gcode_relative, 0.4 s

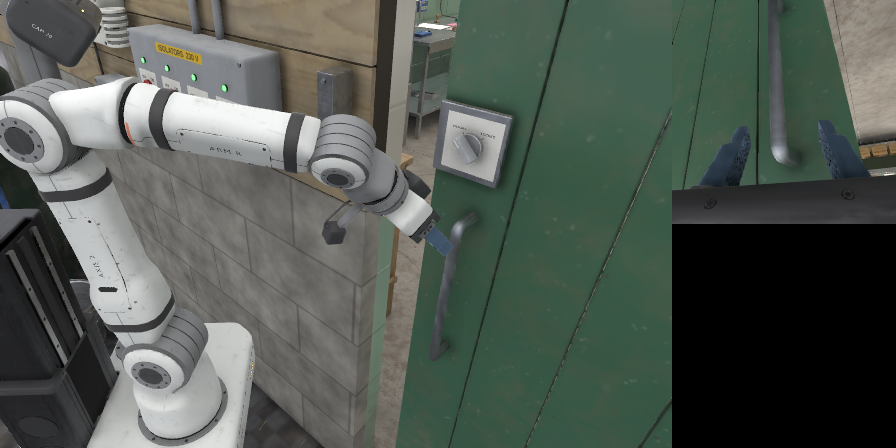R 491 15 1200, 61 29 -74, -43 90 0, 60. Camera 325 -530 1579, 4 84 -55, 100 -4 1

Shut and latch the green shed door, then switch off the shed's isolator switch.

G91 G1 X36.8 Y8.9 Z-35.7 A0.0 B0.0 C-0.5 S45.2
